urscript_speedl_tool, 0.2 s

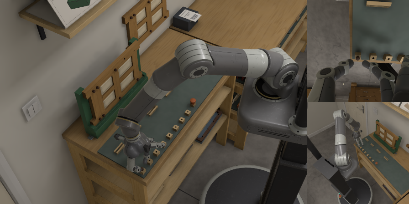R -119 1435 924, 12 99 -8, 56 0 83, 24, tips 0 -24 176, 30 125 157, 0 22 178, -30 125 157. Base. Camera 1505, -4 75 66, 100 5 0

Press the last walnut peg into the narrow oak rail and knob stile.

speedl(in_tool([0.000, 0.000, 0.000, 0.00, 0.00, 0.00]), a=5)
rq_move(215)
set_thumb([0.000, 0.000, 0.000])
set_index([0.000, 0.000, 0.000])
set_middle([0.000, 0.000, 0.000])
set_ring([0.000, 0.000, 0.000])
set_base([0.000, 0.000, 0.00])
